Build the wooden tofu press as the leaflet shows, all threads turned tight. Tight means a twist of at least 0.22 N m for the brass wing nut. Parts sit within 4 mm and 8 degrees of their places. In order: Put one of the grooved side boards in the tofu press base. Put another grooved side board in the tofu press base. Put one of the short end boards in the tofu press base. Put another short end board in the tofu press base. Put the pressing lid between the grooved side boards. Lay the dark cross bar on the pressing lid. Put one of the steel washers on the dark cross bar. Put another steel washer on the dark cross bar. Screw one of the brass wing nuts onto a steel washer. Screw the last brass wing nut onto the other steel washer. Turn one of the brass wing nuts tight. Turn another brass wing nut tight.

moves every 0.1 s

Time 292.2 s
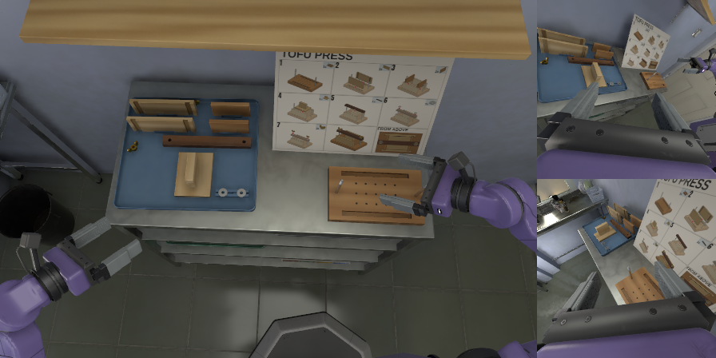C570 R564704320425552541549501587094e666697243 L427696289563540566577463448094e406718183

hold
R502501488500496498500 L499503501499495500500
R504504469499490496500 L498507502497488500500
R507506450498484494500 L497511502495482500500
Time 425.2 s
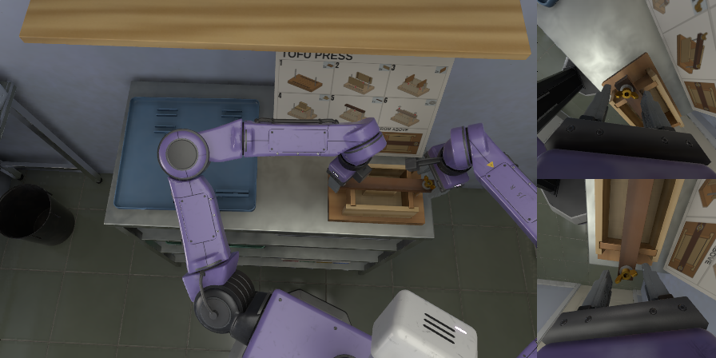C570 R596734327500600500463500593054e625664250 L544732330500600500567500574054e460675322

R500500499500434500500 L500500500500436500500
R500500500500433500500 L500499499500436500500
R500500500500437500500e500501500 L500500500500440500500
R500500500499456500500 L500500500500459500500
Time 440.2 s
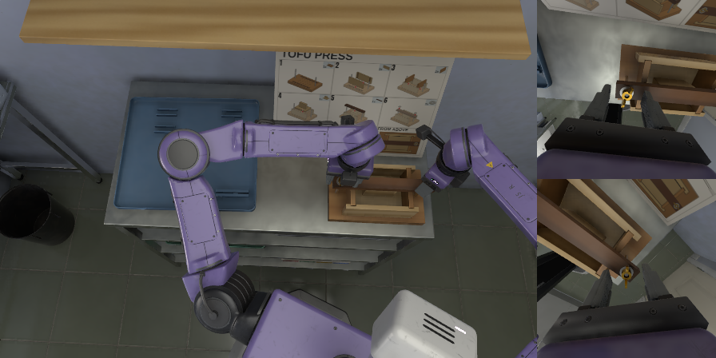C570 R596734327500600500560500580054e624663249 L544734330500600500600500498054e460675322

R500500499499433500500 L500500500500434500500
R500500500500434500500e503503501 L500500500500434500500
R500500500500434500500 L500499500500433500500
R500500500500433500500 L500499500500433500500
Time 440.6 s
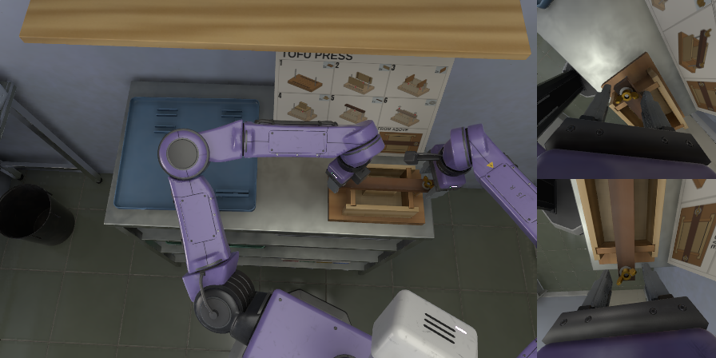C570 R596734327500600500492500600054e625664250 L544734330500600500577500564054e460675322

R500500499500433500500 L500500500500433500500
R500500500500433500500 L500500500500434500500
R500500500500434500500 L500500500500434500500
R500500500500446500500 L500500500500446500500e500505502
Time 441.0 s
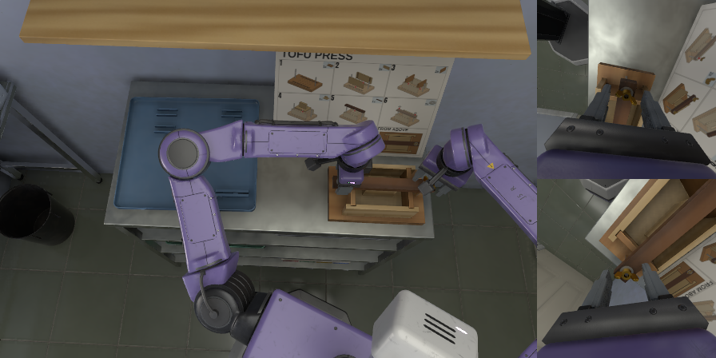C570 R596735327500600500415500552054e627666250 L544734330500600500493500600054e460677322

R500500500500468500500 L500500500500468500500
hold
L500500500500497500500
hold
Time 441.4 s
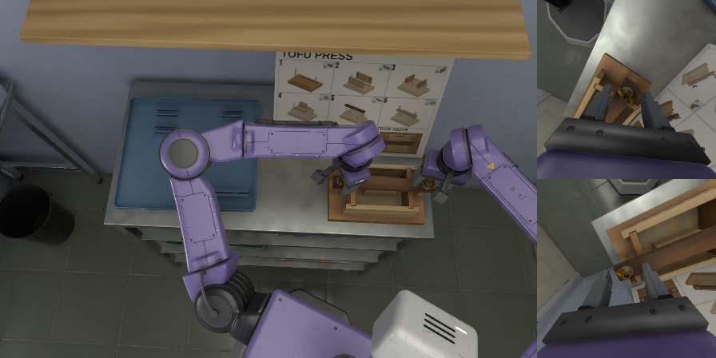C570 R596735327500600500403500526054e627667250 L544734330500600500466500594054e460677323

hold
hold
R500499500500500500460 L500500499500501500460
R500499500500500500460 L500500499500501500460
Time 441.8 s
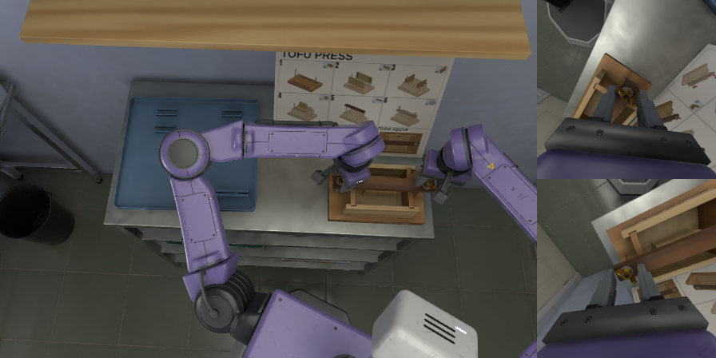C570 R596735327500600500404500526039e627667250 L544735330500600500465500594039e460678323

R500500500500500500461 L500500500500500500461
R500500500 L500499500
hold
hold
R500500500500511500500 L500499500500512500500
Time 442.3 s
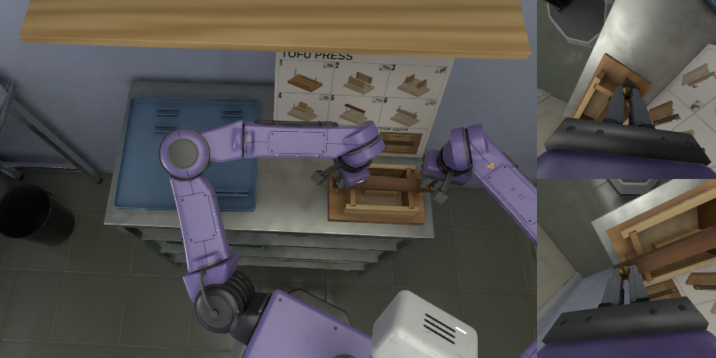C570 R596735327500600500404500526015e627667250 L544735330500600500465500594015e460678323

R500500500500532500500e496496499 L500499500500534500500
R500500500500550500500 L500499500500553500500
R500500500500559500500 L500499500500562500500
R500500500500561500500 L500499500500564500500
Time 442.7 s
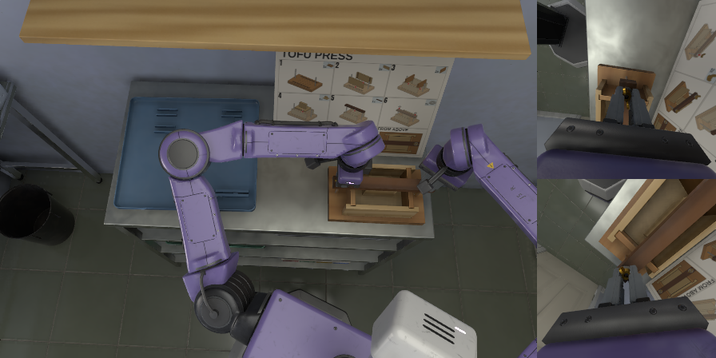C570 R596735327500600500428500570015e626666250 L544735330500600500518500598015e460677322

R500500500500561500500 L500500499500565500500
R500500500500561500500 L500500499500565501500
R500500500500562500500e496495500 L500500499500565501500
R500500500500562500500 L500500499500565501500
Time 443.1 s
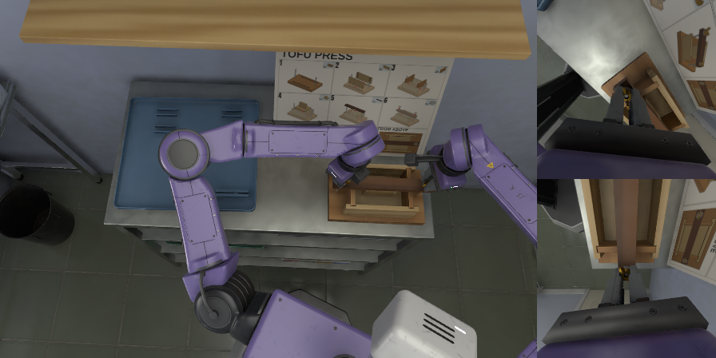C570 R596735327500600500497500600015e625665250 L544735330500600500584500555015e460675322

R500500500500562500500 L500500499500565501500
R500500500500561500500 L500500499500565501500
R500500500500561500500e494494499 L500500499500565501500
R500500500500561500500 L499500499500565501500
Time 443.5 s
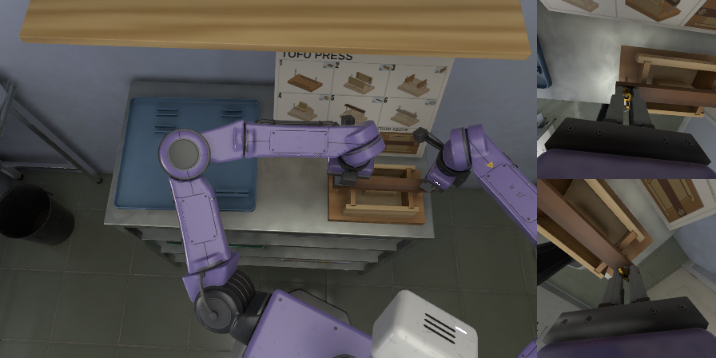C570 R596735327500600500567500574015e624663249 L544735330500600501597500477015e460674321

R500500500500562500500 L499500499500565501500
R500500500500562500500 L499500499500564501500
R500500500500562500500 L499500499500564501500
R500500500500561500500e492493499 L499500499500565501500
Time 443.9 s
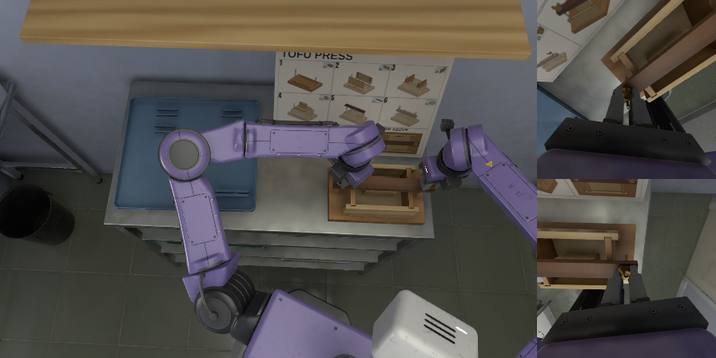C570 R596735327500600500600500506015e622661249 L544735330500600500551500414015e460673321

R500500500500561500500 L499500499500565501500
R500500500500561500500 L499500499500565501500
R500500500500562500500 L499500500500565501500
R500500500500562500500 L499500500500565501500
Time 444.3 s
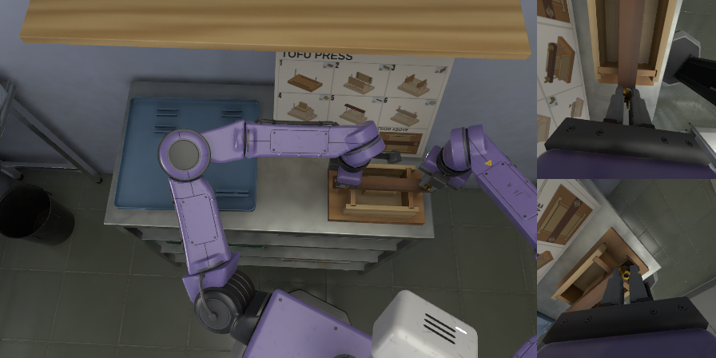C570 R596735327500600500576500436015e619659249 L544735330501600500473500404015e461672320

R500500500500562500500e489492499 L499500500501565501500
R500500500500561500500 L499500500501565501500
R500500500500561500500 L499500500501565501500
R500500500500561500500 L499500500500564500500
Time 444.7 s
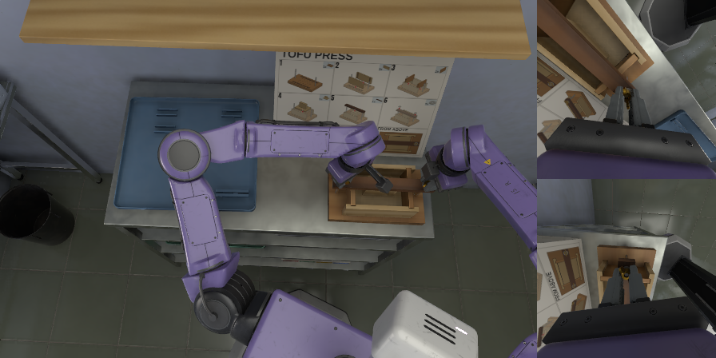C570 R596735327500600500510500401015e615656249 L544735330500600500411500454015e461671320

R500500500500562500500 L499500500500564500500
R500500500500562500500e484492499 L499500501500565500500
R500500500500561500500 L499500501500565500500
R500500500500550500500 L500500501500553500500
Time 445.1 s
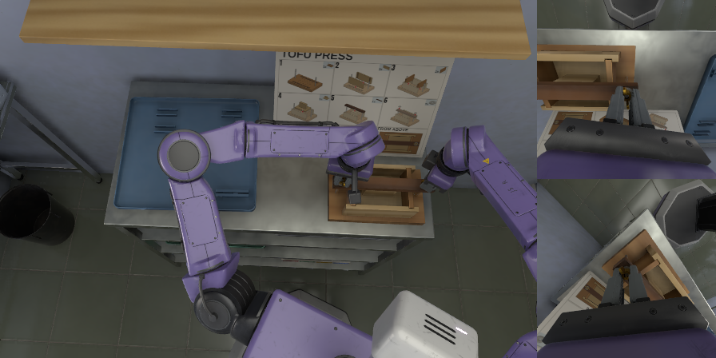C570 R596735327500600500438500421015e610653249 L544735330500600500405500532015e461671320

R500500500500529499500 L500500501500531500500
R500500500500512499539 L500500500500512500539
hold
R500500500500500500500
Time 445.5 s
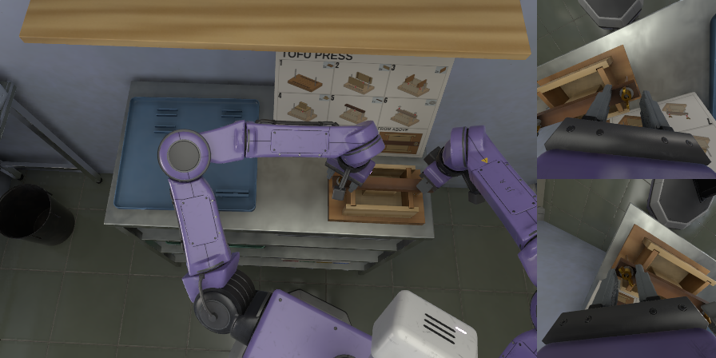C570 R596735327500600500420500440048e608653248 L544735330500600500417500556054e461671320

L500499500
R500500499500487500500 L500499500500488500500
R500500499500466500500 L500500500500467500500
R500500500500448500500 L500500500500448500500
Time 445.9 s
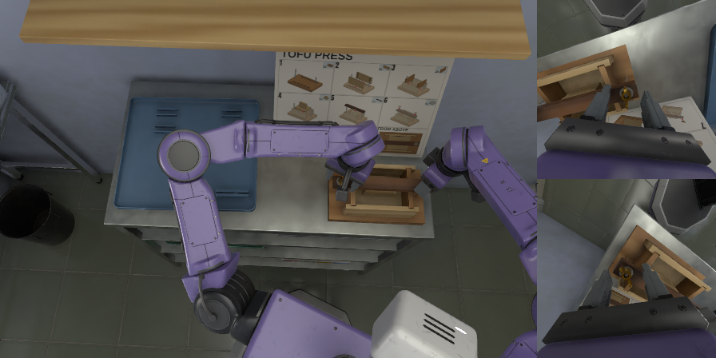C570 R596735327500600500430500428054e610653248 L544735330500600500410500543054e461671320

R500500500500439500500 L500500500500438500500
R500500500500436500500 L500500500500436500500e500504502
R500500500500436500500 L500500500500436500500
R500499500500436500500e509506501 L500500500500436500500
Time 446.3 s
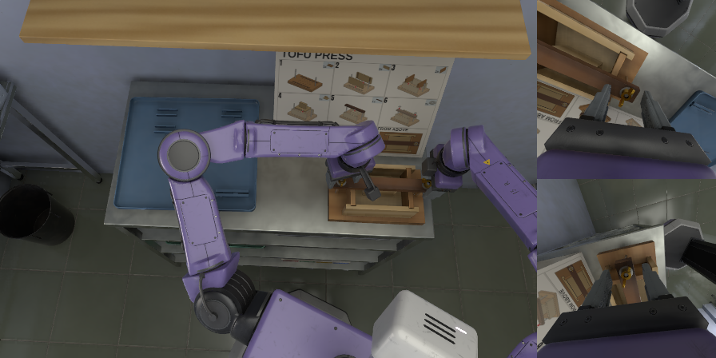C570 R596735327500600500491500400054e615656249 L544735330500600500403500477054e461672320

R500499500500436500500 L500500500500436500500
R500499500500436500500 L500500500500436500500
R500500500500436500500 L500500500500436500500
R500501500500436500500 L500500500501435500500
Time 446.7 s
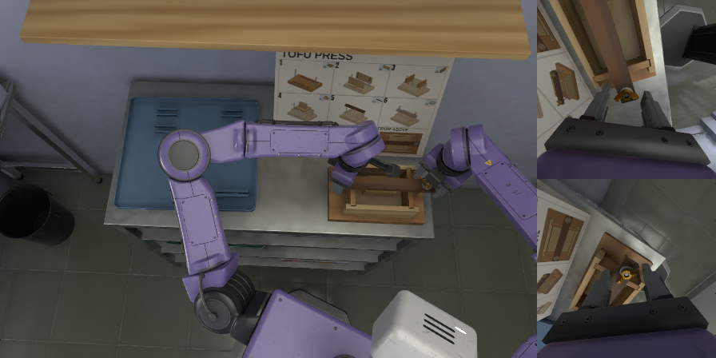C570 R596735327500600500572500431054e619659249 L544735330500600500458500409054e461672320

R500500500500436500500 L500500500501435500500
R500500500500436500500e506504500 L500500499500436500500
R500499500500436500500 L500500499500436500500
R500500500500448500500 L500500500500448500500
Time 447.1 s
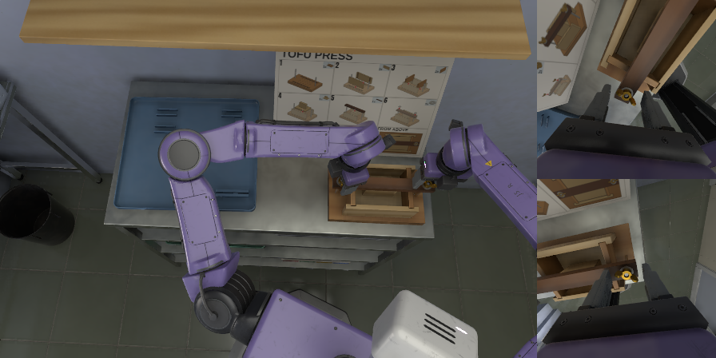C570 R596735327500600500600500494054e621661249 L544735330500600500526500404054e461673321

R500500500500469500500 L500500500500469500500
hold
hold
hold
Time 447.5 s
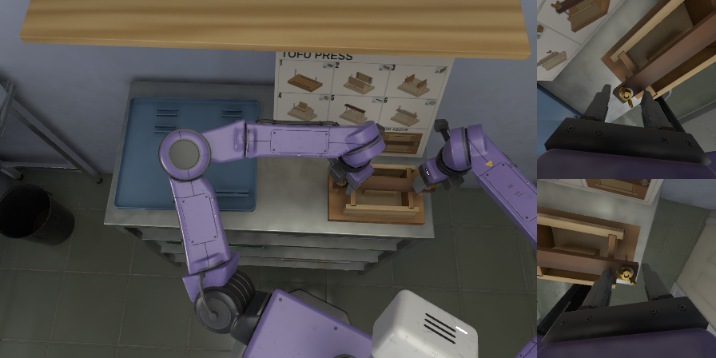C570 R596735327500600500595500531054e622661249 L544735330500600500560500420054e461673321

hold
R500500500500500500460 L500500500500500500460
R500500500500500500460 L500500500500500500460
R500500500500500500460 L500500500500500500460
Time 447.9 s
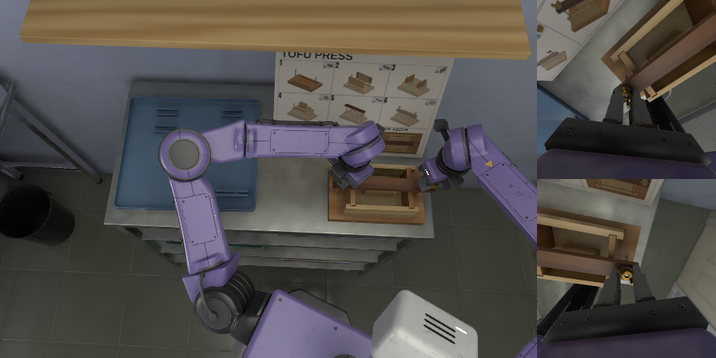C570 R596735327500600500595500531015e622662249 L544735330500600500560500420015e461673321

R500500500500500500476 L500500500500500500484
hold
hold
R500500499500512500500 L500500500500512500500
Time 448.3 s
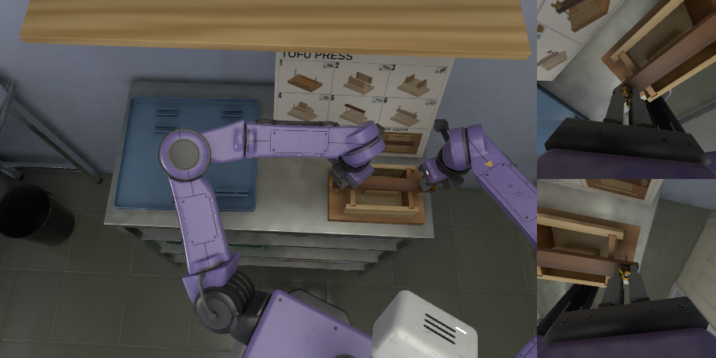C570 R596735327500600500595500530015e622662250 L544735330500600500559500420015e461673321

R500500499500533500500 L500500500500533500500
R500500499500552500500 L500500500500552500500
R500500499500561500500e492493498 L500500500500561500500
R500500499500563500500 L500500500500563500500
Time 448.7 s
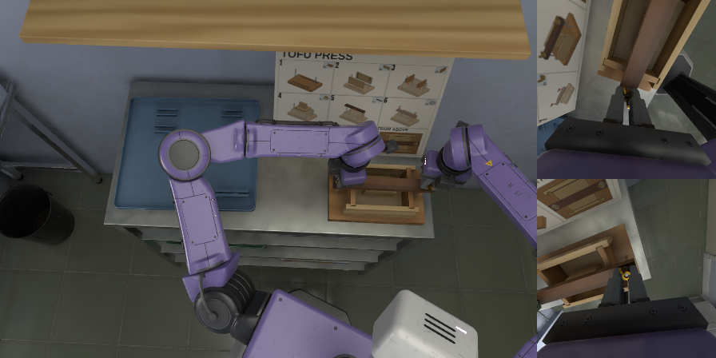C570 R596735327500600500595500470015e621660249 L544735330500600500502500400015e461672321

R500500500500564500500 L500500500500563500500
R499500500500552500500 L500500499500552500500
R499500500500532500500 L500500499500531500500
L500500499500514500500
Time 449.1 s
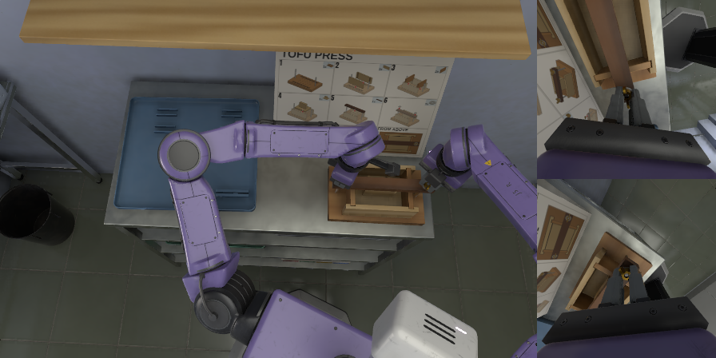C570 R596735327500600500566500425015e618658249 L544735330500600501451501413015e461672320

hold
hold
R500500501
R500500501501502500539 L500500499500502500539
hold
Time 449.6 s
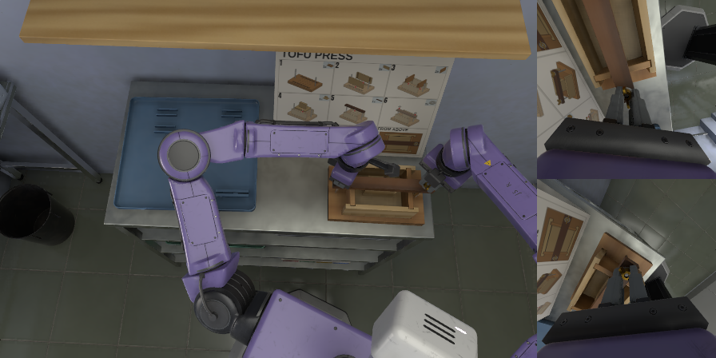C570 R596735327500600500565500424015e618658249 L544735330500600501450501414015e461672320

L500500499
hold
R500493500 L500493499
R500482499 L500482500
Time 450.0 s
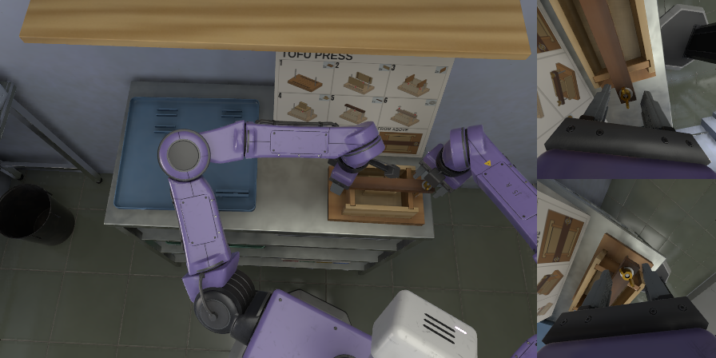C570 R596735327500600500564500423054e618658249 L544735330500600501448501414054e460672320

R502471496 L498471496
R505465489 L494465489
R509466480 L490466480
R512471471 L485471473
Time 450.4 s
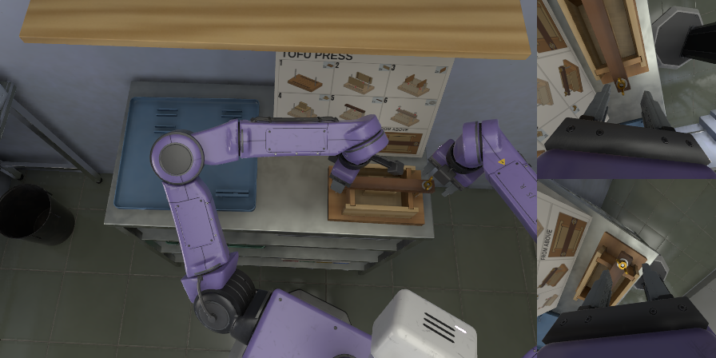C570 R598723324500600501564500423054e619654243 L542723327500600501448501414054e458667317

R514478467499500500540 L483478470500500500540
R514484468e511486469 L483484469
R511489475e507490476 L487490477e488500495
L493495487499500501500
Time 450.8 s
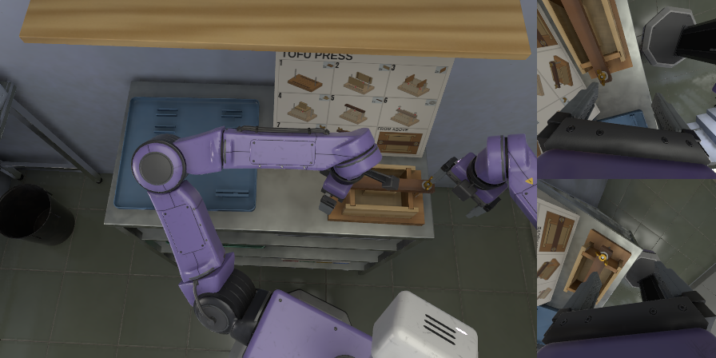C570 R602717314500600501564500423094e623649232 L537717317501600501448501414094e452666314

L497498496
hold
hold
hold
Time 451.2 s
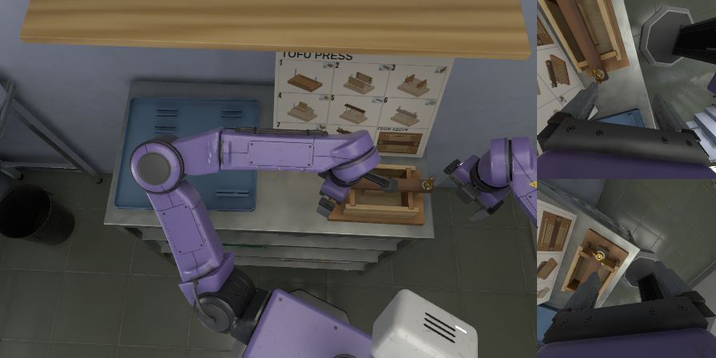C570 R603716312500600500564500423094e623648231 L535716315500600500448500414094e452666314

hold
R500500499
hold
hold
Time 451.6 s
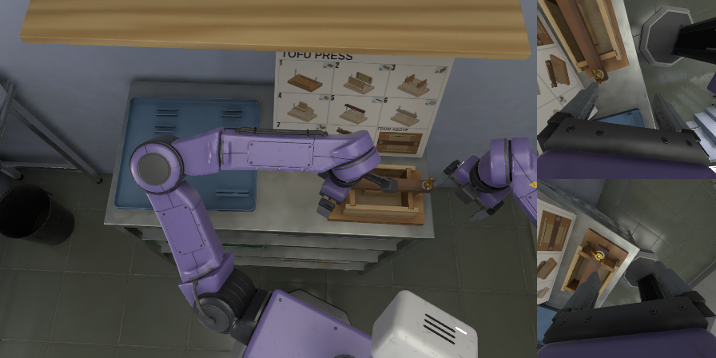C570 R603716312500600500564500423094e623648231 L535716315500600500448500414094e452666314

hold
hold
hold
hold
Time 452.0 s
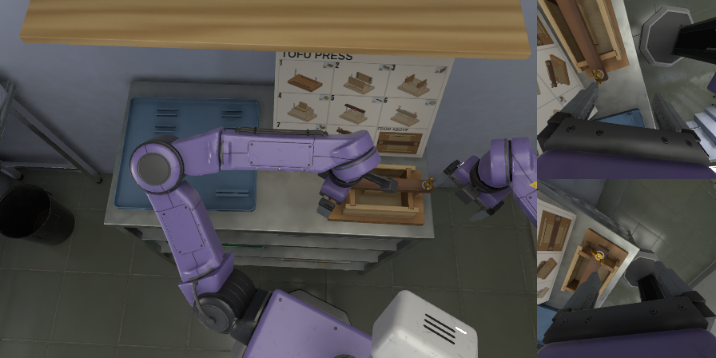C570 R603716311500600500564500423094e623648231 L535716315500600500448500414094e452666314

hold
hold
